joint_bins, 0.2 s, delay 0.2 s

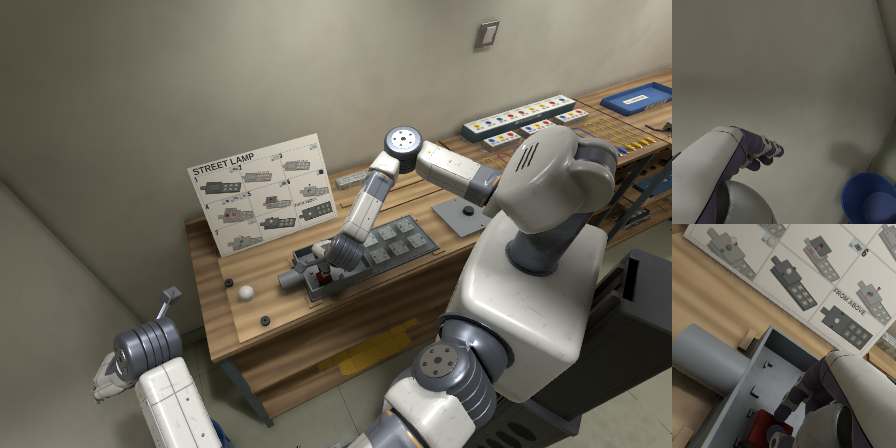R joints 97 4 -107 104 -117 96 -47, 485 44 68, 3 4 -100, 87 -50 1, 0, tips 16 38 121, 16 58 123, 6 45 63, -10 43 56, -22 42 51. L joints 52 74 -31 100 55 -89 47, 543 512 202, 0 0 -100, -83 -55 0, 96, tips 15 12 123, 21 -106 124, 4 -106 125, -13 -107 122, -28 -104 102. Torso joints 640. Base. Camera 97 454 854, 43 -54 -72, -80 -60 -4

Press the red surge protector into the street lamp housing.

128 128 128 128 128 128 128 0 128 128 128 128 128 128 128 128 128 128 128 128 128 128 128 128 128 128 128 128 128 128 255 128 128 128 128 128 128 128 128 128 128 128 128 128 128 128 128 128 128 128
